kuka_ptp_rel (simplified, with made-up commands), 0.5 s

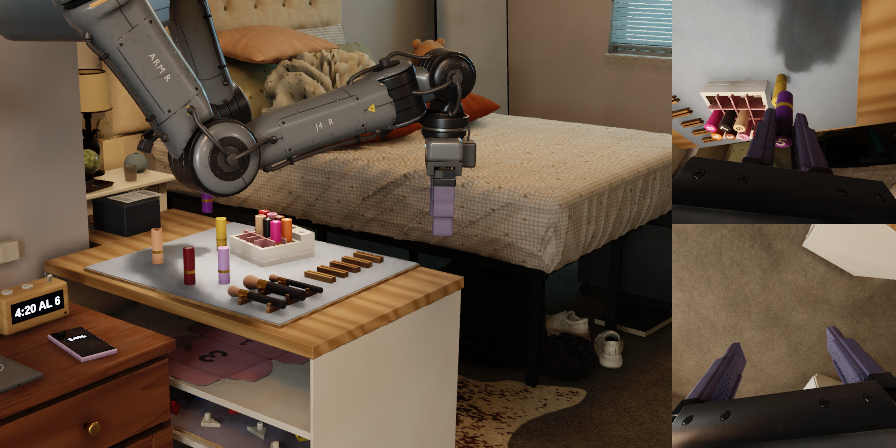R joints 24 -9 -33 83 18 -109 17, 500 7 1078, 0 0 -100, 0 100 0, 94. L joints 17 12 123 90 -30 -93 -68, 20 686 962, 30 15 -94, -45 89 0, 22. Torso joints 731. Base. Camera 423 -1424 1460, -5 96 -27, 100 5 0

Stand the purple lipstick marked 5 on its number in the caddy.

R: PTP_REL {A1 -0.01, A2 0.07, A3 0.02, A4 0.06, A5 -0.01, A6 -0.04, A7 -0.02}
L: PTP_REL {A1 2.66, A2 3.02, A3 -7.86, A4 -4.62, A5 -8.13, A6 -8.15, A7 -10.35}
L: GRIP(13.5)
